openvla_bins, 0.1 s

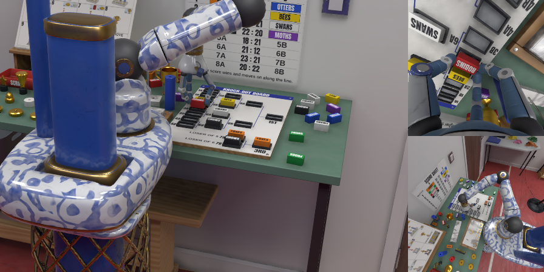R -38 -119 1922, -4 91 40, -96 -14 23, 31, tips 0 -48 147, 8 7 146, -8 7 146. Base. Camera 764, 4 -90 -43

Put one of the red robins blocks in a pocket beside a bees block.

128 130 129 128 128 128 28 128 128 128 128 128 128 128 128 128 128 128 128
